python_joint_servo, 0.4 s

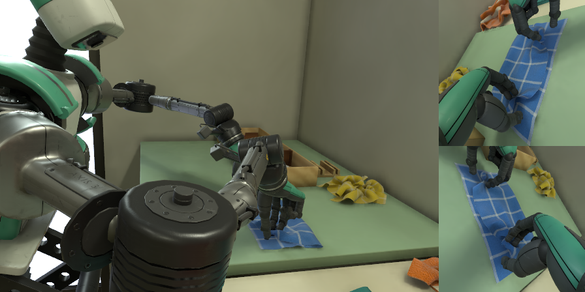R joints 91 52 -82 116 65 -56 26, 525 -67 24, 0 1 -100, 74 67 1, 26, tips 15 26 124, 24 68 125, 6 68 125, -10 40 66, -21 40 59. L joints 92 59 -83 116 70 -53 19, 529 111 22, 1 -1 -100, -74 67 -2, 29, tips 15 -25 124, 24 -69 125, 7 -69 125, -10 -41 65, -21 -39 60. Torso joints 140. Base. Camera 261 -689 377, 22 94 -26, 98 -21 4
right.servo_j([1.590, 0.899, -1.430, 2.021, 1.142, -0.981, 0.455])
right.gripper.move(0.026)
right.move_thumb(0.015, 0.026, 0.124)
right.move_index(0.024, 0.068, 0.125)
right.move_middle(0.006, 0.068, 0.125)
right.move_ring(-0.010, 0.040, 0.066)
right.move_little(-0.021, 0.040, 0.059)
left.servo_j([1.601, 1.023, -1.446, 2.033, 1.221, -0.920, 0.340])
left.gripper.move(0.029)
left.move_thumb(0.015, -0.025, 0.124)
left.move_index(0.024, -0.069, 0.125)
left.move_middle(0.007, -0.069, 0.125)
left.move_ring(-0.010, -0.041, 0.065)
left.move_little(-0.021, -0.039, 0.060)
torso.move(0.140)
base.move(0.000, 0.000, 0.000)

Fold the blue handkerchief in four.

right.servo_j([1.587, 0.921, -1.428, 2.042, 1.143, -0.982, 0.456])
right.gripper.move(0.037)
right.move_thumb(0.015, 0.020, 0.124)
right.move_index(0.024, 0.074, 0.125)
right.move_middle(0.006, 0.074, 0.125)
right.move_little(-0.021, 0.040, 0.058)
left.servo_j([1.596, 1.047, -1.445, 2.053, 1.222, -0.917, 0.337])
left.gripper.move(0.039)
left.move_thumb(0.015, -0.019, 0.124)
left.move_index(0.024, -0.074, 0.125)
left.move_middle(0.007, -0.074, 0.125)
left.move_ring(-0.010, -0.040, 0.066)
left.move_little(-0.021, -0.039, 0.059)
